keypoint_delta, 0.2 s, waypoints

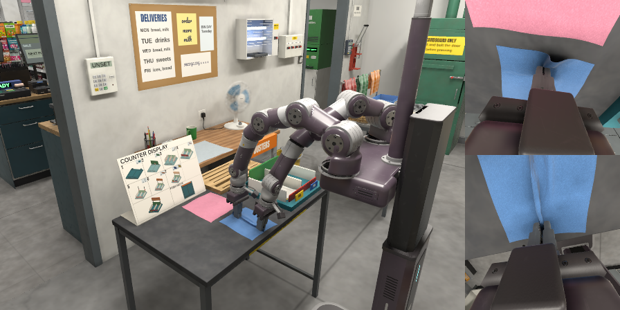R 114 812 1207, -16 98 15, 70 0 71, 8. L 17 816 1306, -1 100 1, 70 0 71, 2. Base. Camera 832, 0 37 93, 100 1 0

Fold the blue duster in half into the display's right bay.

R500489500503500503496500497 L500488500503500503496500497 B500500500
